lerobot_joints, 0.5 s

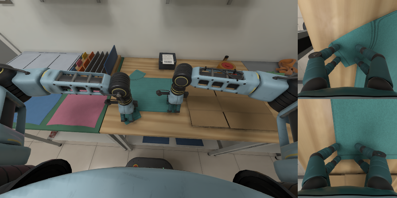R joints 89 39 -98 112 86 -83 74, 415 -107 20, 0 0 -100, 100 0 0, 34, tips 19 -26 132, 19 25 131, -19 25 131, -19 -25 131. L joints 93 44 -102 127 -95 81 83, 355 112 20, 0 0 -100, 100 0 0, 34, tips 19 25 131, 19 -25 131, -19 -25 131, -19 25 131. Torso joints 620. Base. Head 3 54. Camera 126 4 490, 58 3 -82, 5 -100 0
{"right_j1.pos": 89.1, "right_j2.pos": 39.2, "right_j3.pos": -97.5, "right_j4.pos": 112.4, "right_j5.pos": 86.2, "right_j6.pos": -82.9, "right_j7.pos": 73.8, "right_grip.pos": 31, "right_thumb_x.pos": 18.6, "right_thumb_y.pos": -25.6, "right_thumb_z.pos": 131.6, "right_index_x.pos": 18.6, "right_index_y.pos": 24.8, "right_index_z.pos": 131.2, "right_middle_x.pos": -18.6, "right_middle_y.pos": 24.8, "right_middle_z.pos": 131.2, "right_ring_x.pos": -18.6, "right_ring_y.pos": -24.8, "right_ring_z.pos": 131.2, "left_j1.pos": 92.7, "left_j2.pos": 43.9, "left_j3.pos": -102.0, "left_j4.pos": 126.7, "left_j5.pos": -94.8, "left_j6.pos": 80.6, "left_j7.pos": 82.9, "left_grip.pos": 31, "left_thumb_x.pos": 18.6, "left_thumb_y.pos": 25.3, "left_thumb_z.pos": 131.2, "left_index_x.pos": 18.6, "left_index_y.pos": -25.2, "left_index_z.pos": 131.2, "left_middle_x.pos": -18.6, "left_middle_y.pos": -25.2, "left_middle_z.pos": 131.2, "left_ring_x.pos": -18.6, "left_ring_y.pos": 25.0, "left_ring_z.pos": 131.1, "t1.pos": 620.0, "forward.pos": 0.0, "left.pos": 0.0, "turn_left.pos": 0.0, "pan.pos": 2.8, "tilt.pos": 54.5}

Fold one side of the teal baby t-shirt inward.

{"right_j1.pos": 88.5, "right_j2.pos": 39.0, "right_j3.pos": -97.9, "right_j4.pos": 112.0, "right_j5.pos": 85.5, "right_j6.pos": -82.3, "right_j7.pos": 73.6, "right_grip.pos": 30, "right_thumb_x.pos": 18.6, "right_thumb_y.pos": -24.5, "right_thumb_z.pos": 130.6, "right_index_x.pos": 18.6, "right_index_y.pos": 25.6, "right_index_z.pos": 131.2, "right_middle_x.pos": -18.6, "right_middle_y.pos": 25.7, "right_middle_z.pos": 131.1, "right_ring_x.pos": -18.6, "right_ring_y.pos": -25.7, "right_ring_z.pos": 131.2, "left_j1.pos": 92.0, "left_j2.pos": 43.8, "left_j3.pos": -102.6, "left_j4.pos": 126.4, "left_j5.pos": -95.8, "left_j6.pos": 79.9, "left_j7.pos": 82.9, "left_grip.pos": 30, "left_thumb_x.pos": 18.6, "left_thumb_y.pos": 24.5, "left_thumb_z.pos": 131.3, "left_index_x.pos": 18.6, "left_index_y.pos": -25.3, "left_index_z.pos": 131.5, "left_middle_x.pos": -18.6, "left_middle_y.pos": -25.3, "left_middle_z.pos": 131.5, "left_ring_x.pos": -18.6, "left_ring_y.pos": 25.1, "left_ring_z.pos": 131.5, "t1.pos": 619.7, "forward.pos": 0.0, "left.pos": 0.0, "turn_left.pos": 0.0, "pan.pos": 2.8, "tilt.pos": 54.5}
